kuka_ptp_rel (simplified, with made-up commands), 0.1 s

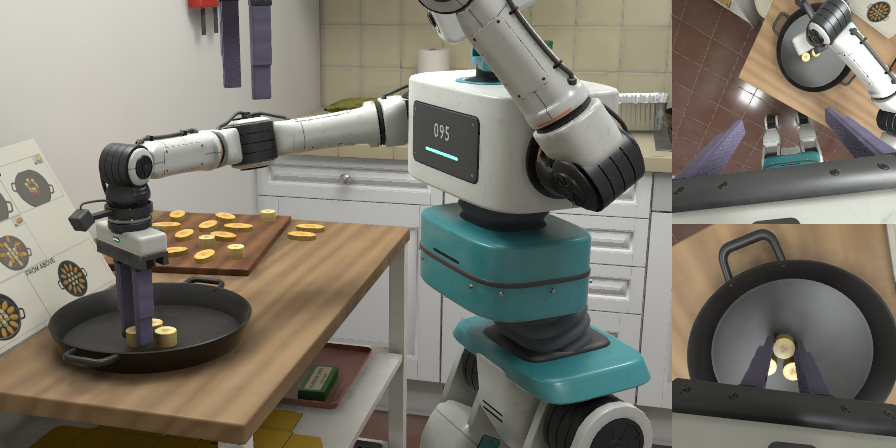R joints 82 17 -79 58 79 -93 20, 592 -132 27, 0 0 -100, 35 -94 0, 32. L joints 147 -13 -135 38 -15 109 -140, 440 -19 405, 0 0 -100, 0 -100 0, 128. Torso joints 342. Base. Camera 804 1228 556, -36 -90 -26, -93 37 -1

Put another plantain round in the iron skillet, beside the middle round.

R: PTP_REL {A1 -0.06, A2 -0.08, A3 -0.06, A4 -0.03, A5 -0.12, A6 0.12, A7 0.12}
R: GRIP(47.1)
